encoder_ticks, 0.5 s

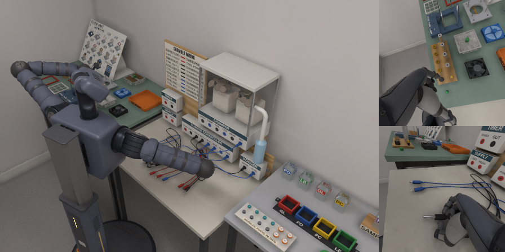R joints 50 57 -97 126 -157 31 -108, 334 -71 796, -22 39 -89, 86 50 0, 10, tips 18 29 106, 18 65 108, 6 43 74, -10 41 66, -21 39 59. L joints -12 115 14 126 -81 75 -42, 413 340 1057, 17 -49 -85, 0 -87 50, 72, tips 15 12 123, 16 -106 124, 6 -44 74, -10 -40 66, -21 -39 60. Torso joints 701. Base. Camera -743 -964 2133, 69 40 -61, 51 -86 1
2613,2699,941,3481,261,2396,819,10,18,29,106,18,65,108,6,43,74,-10,41,66,-21,39,59,1913,3354,2209,3483,1131,2907,1565,72,15,12,123,16,-106,124,6,-44,74,-10,-40,66,-21,-39,60,701,0,0,2048

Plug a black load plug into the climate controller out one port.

2612,2699,941,3480,260,2396,819,2,18,37,104,18,56,105,6,43,74,-10,41,66,-21,39,59,1912,3355,2209,3482,1132,2906,1564,72,15,12,123,16,-106,124,6,-44,74,-10,-40,66,-22,-39,60,701,0,0,2048
